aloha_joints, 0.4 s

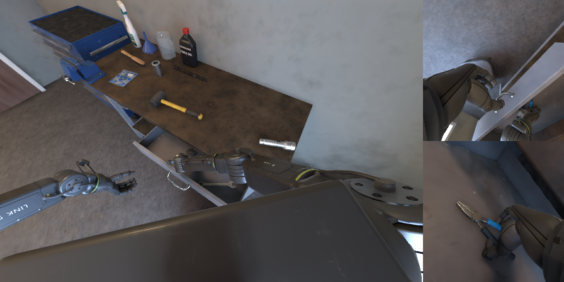R joints 39 -7 -95 44 7 -66 111, 470 40 725, 0 0 -100, 91 -42 0, 24, tips 14 15 90, 13 67 91, 6 37 53, -9 36 47, -18 35 43. L joints 55 83 -99 117 -95 35 -29, 356 278 908, 41 -78 -48, 35 -35 87, 34, tips 13 -16 104, 17 -62 105, 4 -63 105, -11 -63 102, -23 -65 92. Torso joints 845. Camera 119 -11 1499, 50 -11 -86, -21 -98 0
[0.952, 1.441, -1.720, 2.038, -1.666, 0.605, -0.508, 0.43, 0.013, -0.016, 0.104, 0.017, -0.062, 0.105, 0.004, -0.063, 0.105, -0.011, -0.063, 0.102, -0.023, -0.065, 0.092, 0.687, -0.130, -1.661, 0.772, 0.126, -1.153, 1.936, 0.30, 0.014, 0.015, 0.090, 0.013, 0.067, 0.091, 0.006, 0.037, 0.053, -0.009, 0.036, 0.047, -0.018, 0.035, 0.043, 0.845]

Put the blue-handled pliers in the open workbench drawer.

[0.952, 1.442, -1.720, 2.038, -1.667, 0.605, -0.507, 0.43, 0.013, -0.015, 0.104, 0.018, -0.063, 0.105, 0.004, -0.064, 0.105, -0.011, -0.063, 0.102, -0.023, -0.065, 0.092, 0.686, -0.131, -1.661, 0.769, 0.126, -1.151, 1.936, 0.35, 0.011, 0.012, 0.090, 0.013, 0.068, 0.091, 0.006, 0.037, 0.053, -0.009, 0.036, 0.047, -0.018, 0.035, 0.043, 0.845]
